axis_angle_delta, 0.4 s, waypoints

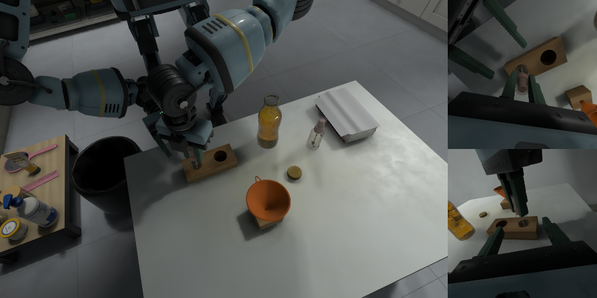R 468 -104 63, 95 25 -21, 25 -97 0, 80. L 519 -88 80, 0 1 -100, 65 76 0, 23. Base. Camera 862 -95 565, -56 14 -82, 35 93 -8

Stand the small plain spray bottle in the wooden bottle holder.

left position: 0.0 0.0 -0.3; rotation: -0.35 0.77 0.54 0.1; gripper: 1.3
base: 0.0 0.0 0.0
